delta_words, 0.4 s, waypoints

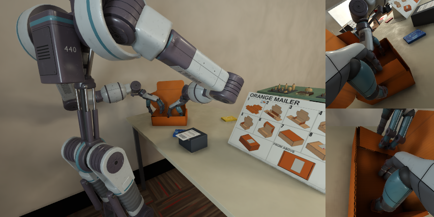R 61 459 1194, 1 100 2, -77 -1 64, 76, tips 23 10 153, 31 107 154, 6 105 154. L -83 397 1221, 17 98 -3, -97 18 19, 50, tips 21 -22 153, 30 -93 155, 6 -93 155. Base. Camera 481, -3 29 96, 100 9 0

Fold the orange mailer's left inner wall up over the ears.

R right 3 down 21 near 2 tipaway 0 close 2t498502500i499498500m500500501 L down 18 away 2 tipleft 3 close 25t501482497i500511498m500506498 B500500500
